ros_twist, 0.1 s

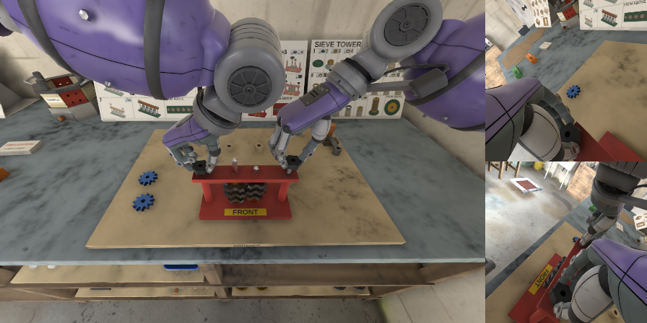R 431 -101 170, -5 0 -100, -11 99 1, 19, tips 14 30 124, 24 66 126, 6 63 125, -10 43 56. L 429 86 154, 0 -1 -100, -32 -95 0, 24, tips 15 -28 124, 23 -67 125, 6 -67 125, -10 -43 55. Base. Head 0 45. Camera 186 0 407, 71 0 -71, 0 -100 0

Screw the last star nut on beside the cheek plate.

right_twist: {linear: {x: 0.000, y: 0.000, z: 0.000}, angular: {x: 0.00, y: 0.00, z: 0.00}}
right_gripper: {position: 0.004}
right_thumb: {thumb_x: 0.000, thumb_y: 0.000, thumb_z: 0.000}
right_index: {index_x: 0.006, index_y: 0.013, index_z: 0.004}
right_middle: {middle_x: 0.000, middle_y: 0.000, middle_z: 0.000}
right_ring: {ring_x: 0.000, ring_y: 0.000, ring_z: 0.000}
left_twist: {linear: {x: 0.000, y: 0.000, z: 0.000}, angular: {x: 0.00, y: 0.00, z: 0.00}}
left_gripper: {position: 0.009}
left_thumb: {thumb_x: 0.000, thumb_y: 0.000, thumb_z: 0.000}
left_index: {index_x: 0.000, index_y: 0.000, index_z: 0.000}
left_middle: {middle_x: 0.000, middle_y: 0.000, middle_z: 0.000}
left_ring: {ring_x: 0.000, ring_y: 0.000, ring_z: 0.000}
cmd_vel: {linear: {x: 0.000, y: 0.000}, angular: {z: 0.00}}
head: {pan: 0.00, tilt: 0.00}
